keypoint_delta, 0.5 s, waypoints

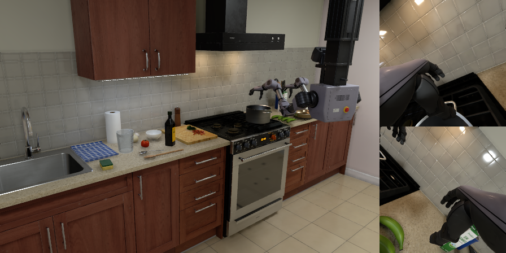R 949 508 2912, -18 92 35, -70 -37 61, 76, tips 15 1 124, 25 93 125, 5 92 125, -15 93 122, -37 91 108. L 632 504 2799, -18 92 36, 70 37 -61, 79, tips 15 0 124, 25 -94 125, 5 -94 125, -15 -94 122, -38 -92 108. Base. Camera 1660, 0 28 96, 100 0 0

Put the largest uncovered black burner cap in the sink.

R500501499503501499497497504t500500500i500500500m500500500r500501500l500501500 L501500499502502497496499502t500500500i500500500m500500500r500500500l500499500 B432571603
